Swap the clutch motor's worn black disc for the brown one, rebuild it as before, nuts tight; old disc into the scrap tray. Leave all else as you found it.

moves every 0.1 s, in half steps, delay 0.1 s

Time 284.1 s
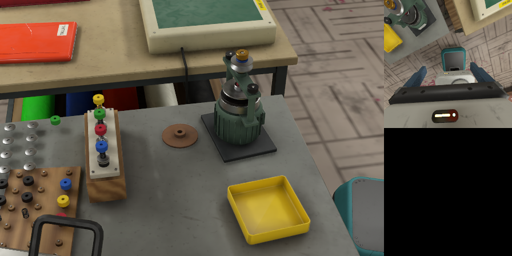C540 R592657587500600501520499598110e684589587

hold
B502500505
B508500517
B515501535
R496502498 B522501555
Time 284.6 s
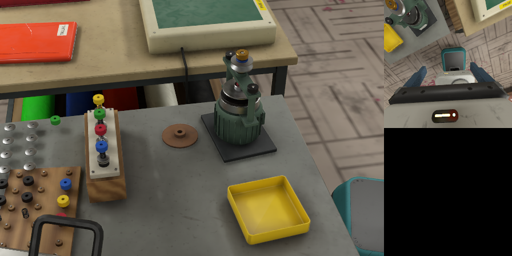C540 R590657585500600500519500598110e683589587

R499500497 B528501571
B532502586
B534503596
R499500497 B533503600
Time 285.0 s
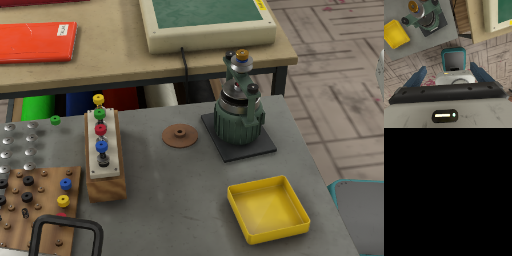C540 R579657572500600501505499600110e672589587

B531505597
B526506582
R498502499 B518505563
B510507538
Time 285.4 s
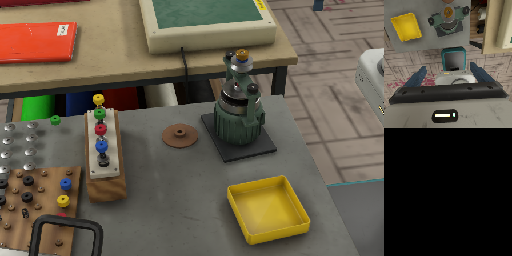C540 R571658550500600501483499599110e659589585

hold
R500500500
R502498505
hold
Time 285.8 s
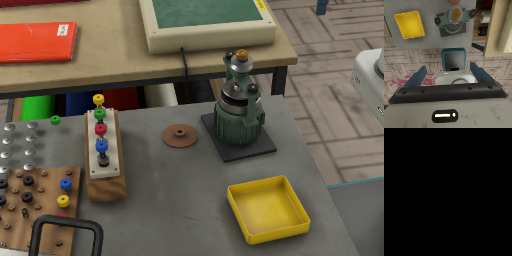C540 R572657547500600501479499598110e656589585

hold
hold
hold
R500500500
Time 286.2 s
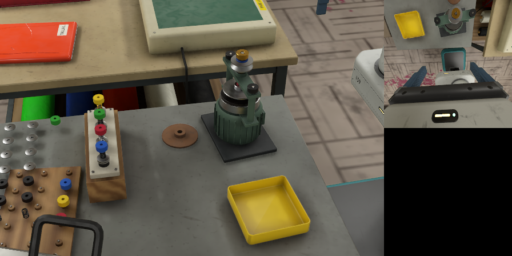C540 R572657547500600500479500598110e656589585

hold
hold
R496504500500516500500 B500500500
R488508501498534499460
R475516501498564499460
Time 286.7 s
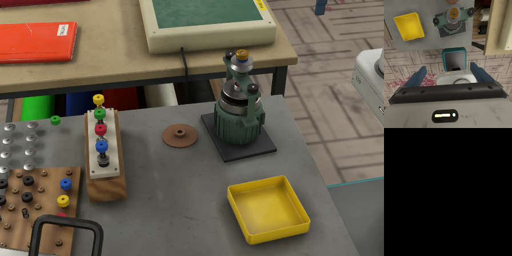C540 R571658547500600500487500599110e656589585

R462524503500590500460
R451534504500604500460
R441540506500610500460
R434546506500612500460
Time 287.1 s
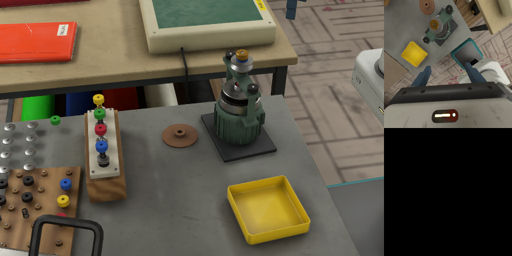C540 R563664548500600500550500586082e650589582

R432548506500614500467
R433550504500614500500
R434550506500614500500
R436552506500614500500
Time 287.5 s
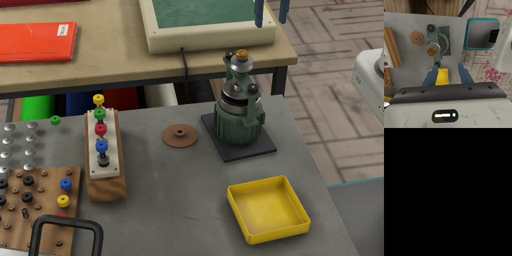C540 R548674549500600500598500520046e636591578

R439552505500612500500
R452548502500600500500
R465544502502586501500
R480534503502558501500
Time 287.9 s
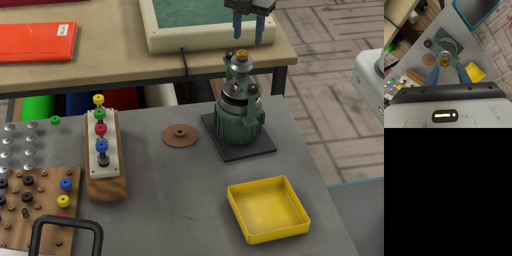C540 R536685550501600500584499446044e622595574

R492522503500530500500
R497512501
hold
hold
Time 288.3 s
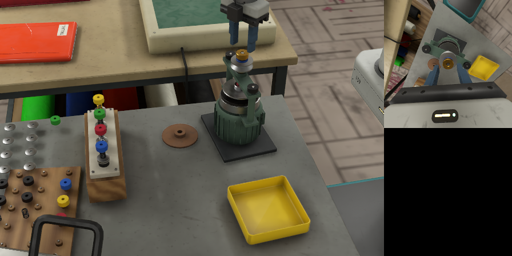C540 R534689550500600500572500430044e618596574

hold
hold
R502514501
R502528501
R500534500500502500500
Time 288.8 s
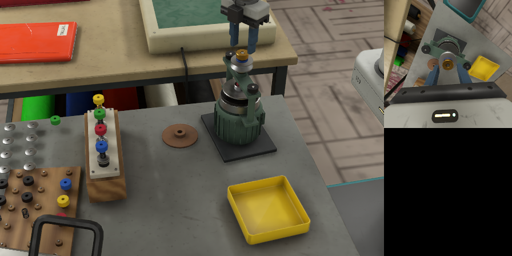C540 R535691550500600500572500430044e618596574

R500530500
R502518501
hold
hold
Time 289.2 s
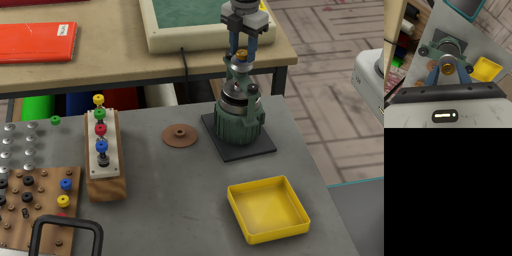C540 R535697550500600500571500430044e616597573

R500498500499500502460
R498500499499500502460
R500500500500500500460
R500500500500500500467
hold
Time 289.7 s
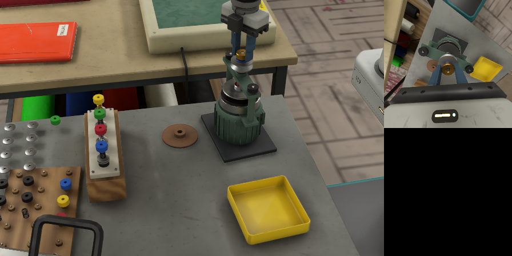C540 R535696550500600499571500430031e616597573

hold
hold
hold
R500500500500452500500
R500500500502402501500
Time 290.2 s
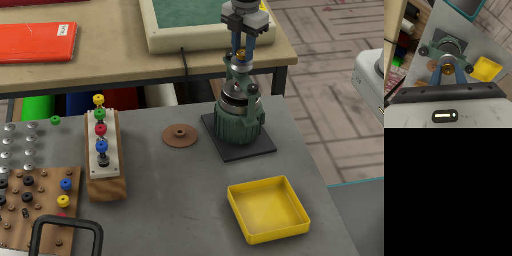C540 R535696550500600499573500432031e616597573

R500500500502380501500
R500500500500380500500
R500500500500380500500
R500500500500380500500
